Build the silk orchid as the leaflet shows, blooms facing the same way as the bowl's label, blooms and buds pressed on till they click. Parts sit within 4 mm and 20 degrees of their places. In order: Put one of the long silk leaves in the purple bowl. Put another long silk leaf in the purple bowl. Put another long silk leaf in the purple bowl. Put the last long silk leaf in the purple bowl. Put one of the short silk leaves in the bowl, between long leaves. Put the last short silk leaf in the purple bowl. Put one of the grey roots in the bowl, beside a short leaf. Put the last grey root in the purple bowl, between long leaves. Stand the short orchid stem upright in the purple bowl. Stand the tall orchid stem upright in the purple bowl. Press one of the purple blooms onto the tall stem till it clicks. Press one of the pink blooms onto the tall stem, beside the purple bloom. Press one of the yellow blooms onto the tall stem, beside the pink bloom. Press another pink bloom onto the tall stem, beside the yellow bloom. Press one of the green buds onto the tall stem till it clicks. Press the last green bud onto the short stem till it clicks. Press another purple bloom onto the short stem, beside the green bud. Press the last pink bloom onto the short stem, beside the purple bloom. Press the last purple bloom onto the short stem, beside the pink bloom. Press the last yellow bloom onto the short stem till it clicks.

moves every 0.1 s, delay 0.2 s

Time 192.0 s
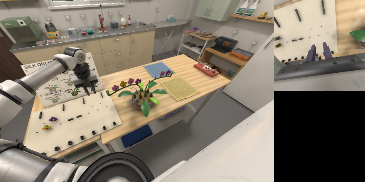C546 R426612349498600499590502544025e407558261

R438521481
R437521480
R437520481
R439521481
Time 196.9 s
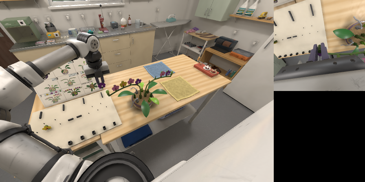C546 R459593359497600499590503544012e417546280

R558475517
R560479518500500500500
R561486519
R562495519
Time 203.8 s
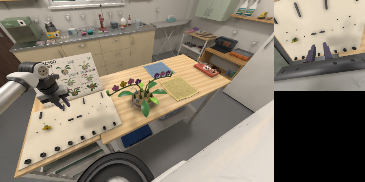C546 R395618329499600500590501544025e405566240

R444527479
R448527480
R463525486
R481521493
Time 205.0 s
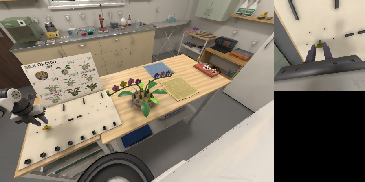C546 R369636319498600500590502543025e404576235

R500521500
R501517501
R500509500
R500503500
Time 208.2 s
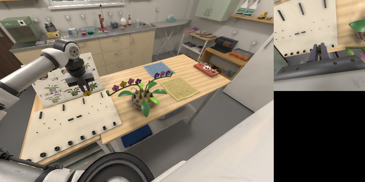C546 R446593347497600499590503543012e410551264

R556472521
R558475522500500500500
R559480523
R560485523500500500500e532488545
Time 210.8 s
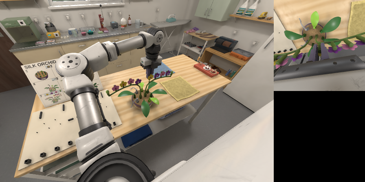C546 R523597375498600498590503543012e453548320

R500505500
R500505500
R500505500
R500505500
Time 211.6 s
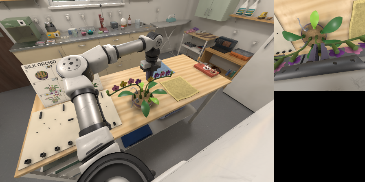C546 R523601375498600499590503543012e453549321

R500500500
hold
hold
hold
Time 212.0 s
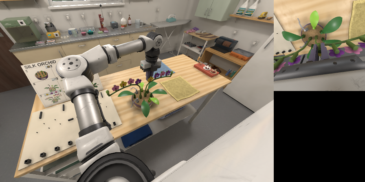C546 R523601375498600498590503543012e453549321

hold
R499500500499500500516
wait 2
R500500499
hold
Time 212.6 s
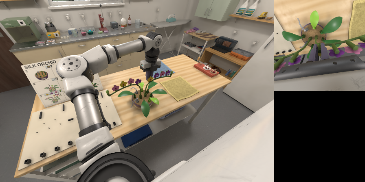C546 R522601375498600498590503543023e453549320

hold
R500497500
R500489500
R500476502
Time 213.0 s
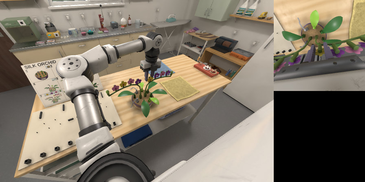C546 R523600375498600497590503543028e453549320

R498462504
R497452506
R496450508
R496456509
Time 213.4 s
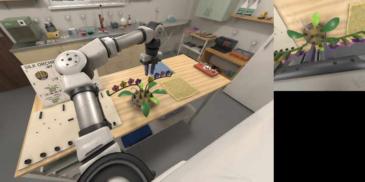C546 R522586377498600497590503544028e456543319

R497469508
R498482505
R499493502
hold
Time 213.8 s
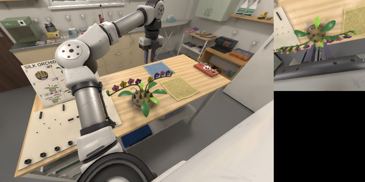C546 R521572380498600497590503543028e460537319

hold
hold
hold
hold
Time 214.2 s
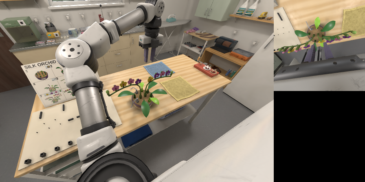C546 R520571380498600497590503543028e461537319

hold
hold
hold
hold
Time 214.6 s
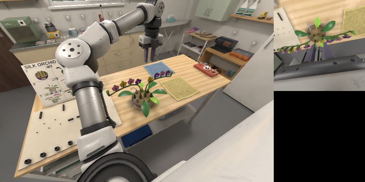C546 R520571380498600497590503543028e461537319

done
